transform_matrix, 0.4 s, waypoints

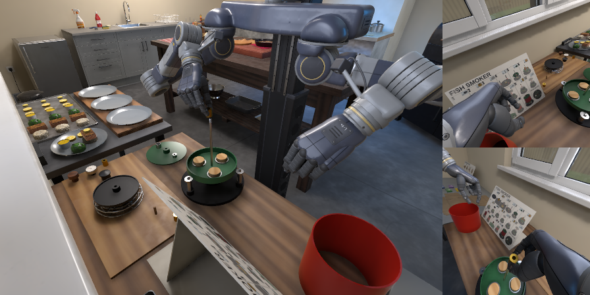R 345 31 290, -20 36 -91, 87 50 0, 5, tips 17 33 125, 17 61 126, 7 45 62, -10 43 56, -22 42 51. L 370 350 280, -8 -37 -93, -98 21 0, 9, tips 15 -30 124, 15 -64 126, 6 -44 74, -10 -40 66, -21 -39 60. Base. Camera 741 526 582, -56 -61 -56, -74 67 0
right matrix: -0.452 0.869 -0.202 0.345 0.793 0.495 0.355 0.031 0.409 0.000 -0.913 0.290; gripper: 0.005; thumb: 0.017 0.033 0.125; index: 0.017 0.061 0.126; middle: 0.007 0.045 0.062; ring: -0.010 0.043 0.056; little: -0.022 0.042 0.051
left matrix: -0.195 -0.977 -0.082 0.370 -0.905 0.211 -0.369 0.350 0.378 0.002 -0.926 0.280; gripper: 0.009; thumb: 0.015 -0.030 0.124; index: 0.015 -0.064 0.126; middle: 0.006 -0.044 0.074; ring: -0.010 -0.040 0.066; little: -0.021 -0.039 0.060
base: 0.000 0.000 0.000

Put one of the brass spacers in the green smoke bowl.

right matrix: -0.452 0.869 -0.202 0.343 0.793 0.495 0.356 0.035 0.409 0.001 -0.913 0.282; gripper: 0.000; thumb: 0.019 0.051 0.119; index: 0.019 0.044 0.120; ring: -0.010 0.044 0.056
left index: 0.016 -0.064 0.126; middle: 0.006 -0.043 0.073; little: -0.021 -0.039 0.059
